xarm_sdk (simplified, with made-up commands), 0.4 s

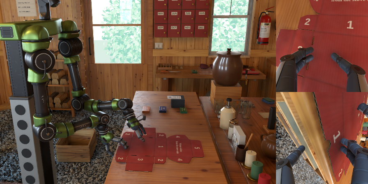R 430 -23 794, 70 -14 -70, 69 -14 71, 94, tips 0 -55 146, 12 57 146, -12 57 146. L 564 73 855, 46 23 -86, 12 -97 -20, 46, tips 0 33 145, 12 -30 147, -12 -30 147. Base. Camera 716 -1502 1650, -11 95 -30, 99 11 -1
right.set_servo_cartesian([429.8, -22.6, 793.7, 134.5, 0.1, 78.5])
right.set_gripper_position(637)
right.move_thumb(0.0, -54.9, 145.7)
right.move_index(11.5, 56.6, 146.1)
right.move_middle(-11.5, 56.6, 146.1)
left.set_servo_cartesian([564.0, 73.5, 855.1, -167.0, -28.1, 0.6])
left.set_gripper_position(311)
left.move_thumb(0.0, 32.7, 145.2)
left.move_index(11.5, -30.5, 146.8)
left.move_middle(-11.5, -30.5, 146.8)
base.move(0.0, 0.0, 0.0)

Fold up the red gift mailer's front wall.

right.set_servo_cartesian([408.2, -23.5, 788.9, 135.1, 0.2, 78.6])
right.set_gripper_position(544)
right.move_thumb(0.0, -54.7, 145.6)
right.move_index(11.5, 49.6, 147.1)
right.move_middle(-11.5, 49.6, 147.1)
left.set_servo_cartesian([564.2, 73.6, 854.6, -167.0, -28.1, 0.6])
left.move_thumb(0.0, 32.0, 145.3)
left.move_index(11.5, -30.8, 146.8)
left.move_middle(-11.5, -30.8, 146.8)
